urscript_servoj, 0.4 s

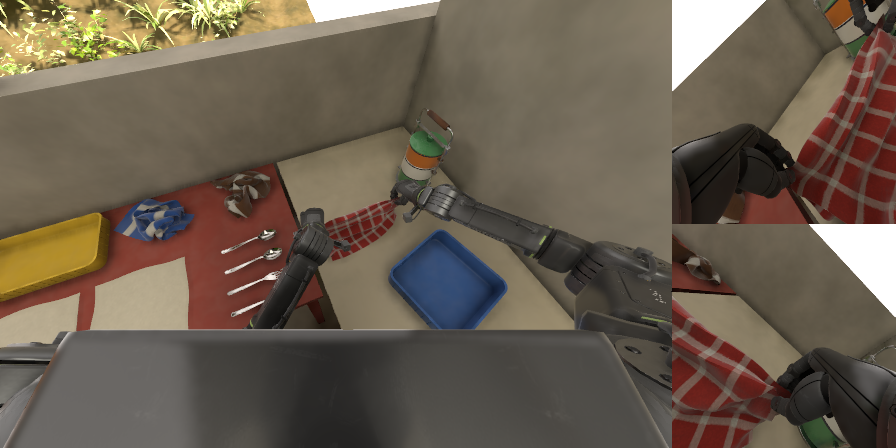R joints 42 52 -72 98 23 -31 46, 549 -195 903, 21 9 -97, 90 38 23, 0, tips 13 33 103, 19 46 105, 5 46 105, -9 36 47, -18 35 42. L joints -4 1 -32 112 -33 -68 34, 452 55 903, 22 9 -97, -97 -4 -22, 0, tips 13 -37 103, 20 -47 105, 4 -45 104, -8 -36 47, -18 -35 43. Torso joints 839. Base. Head 0 60. Camera 120 -2 1493, 50 0 -87, 0 -100 0
servoj([0.7372, 0.9147, -1.2539, 1.7094, 0.4083, -0.5325, 0.8109]) # right
rq_move(254) # right
set_thumb([0.013, 0.033, 0.103]) # right
set_index([0.019, 0.046, 0.105]) # right
set_middle([0.005, 0.046, 0.105]) # right
set_ring([-0.009, 0.036, 0.047]) # right
set_little([-0.018, 0.035, 0.042]) # right
servoj([-0.0695, 0.0099, -0.5563, 1.9547, -0.5674, -1.1940, 0.5865]) # left
rq_move(255) # left
set_thumb([0.013, -0.037, 0.103]) # left
set_index([0.020, -0.047, 0.105]) # left
set_middle([0.004, -0.045, 0.104]) # left
set_ring([-0.008, -0.036, 0.047]) # left
set_little([-0.018, -0.035, 0.043]) # left
set_torso([0.839])
set_base([0.000, 0.000, 0.0000])
set_head([0.0000, 1.0459])

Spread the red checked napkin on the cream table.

servoj([0.8338, 0.7682, -1.3553, 1.4749, 0.4890, -0.4802, 0.7528]) # right
rq_move(255) # right
set_thumb([0.015, 0.050, 0.096]) # right
set_index([0.018, 0.037, 0.102]) # right
set_middle([0.005, 0.037, 0.101]) # right
set_ring([-0.009, 0.036, 0.046]) # right
set_little([-0.018, 0.034, 0.043]) # right
servoj([0.0492, 0.0792, -0.5443, 1.7902, -0.4416, -1.1347, 0.6577]) # left
set_thumb([0.015, -0.051, 0.096]) # left
set_index([0.018, -0.037, 0.101]) # left
set_middle([0.004, -0.039, 0.101]) # left
set_ring([-0.008, -0.035, 0.047]) # left
set_torso([0.838])
set_base([0.000, 0.000, 0.0005])
set_head([0.0022, 1.0456])
